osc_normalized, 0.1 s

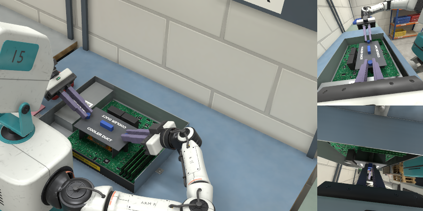R 422 -117 76, -2 88 -47, -100 -2 0, 17. L 418 64 76, 3 -88 -47, -100 -3 0, 17. Base. Camera -529 -819 1265, 64 40 -66, 58 -81 7

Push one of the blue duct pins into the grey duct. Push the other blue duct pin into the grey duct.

[-0.002, 0.003, -0.006, -0.005, 0.006, 0.003, 0.30, 0.002, 0.002, -0.006, 0.009, 0.000, 0.002, 0.30, 0.000, 0.000, 0.000]
